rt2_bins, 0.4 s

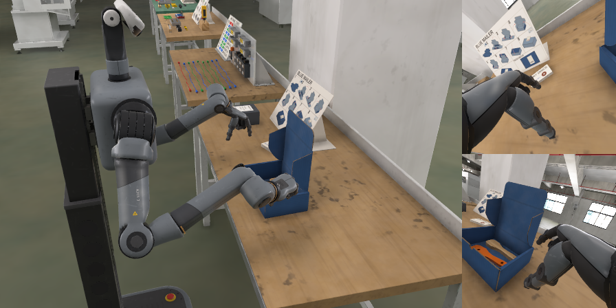R 509 -223 145, 27 49 -83, 88 23 42, 52, tips 17 -1 124, 28 93 125, 6 44 75, -13 40 67. L 522 284 130, -4 -2 -100, -95 -30 4, 61, tips 17 6 124, 28 -99 125, 6 -44 75, -13 -40 67. Base. Camera 18 -1294 907, 25 85 -46, 96 -29 -1

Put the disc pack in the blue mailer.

0 128 128 128 128 128 128 115 128 128 128 128 128 128 128 128 128 128 128 128 198 152 119 129 123 136 94 128 128 128 128 128 128 128 128 128 128 128 128 128 128 128
